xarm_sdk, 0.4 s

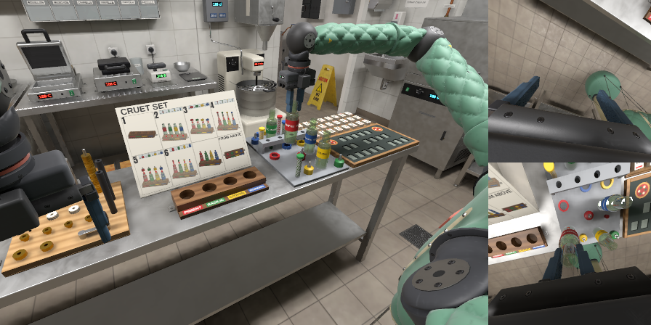R 654 -55 1101, 0 0 -100, -22 -98 0, 27. L 440 646 1144, 0 0 -100, 0 -100 0, 110. Base. Camera 142 589 1402, 64 -54 -54, -64 -77 0
right.set_servo_cartesian([654.0, -55.2, 1100.9, -179.8, 0.2, -12.6])
right.set_gripper_position(205)
left.set_servo_cartesian([439.9, 646.0, 1143.9, 179.9, 0.2, 0.0])
left.set_gripper_position(850)
base.move(0.0, 0.0, 0.0)

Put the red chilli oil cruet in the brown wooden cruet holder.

right.set_servo_cartesian([671.0, 39.4, 1118.5, -179.8, 0.1, -12.5])
right.set_gripper_position(0)
left.set_servo_cartesian([440.1, 647.4, 1143.2, 179.9, 0.1, 0.0])
base.move(0.0, 0.1, 0.0)
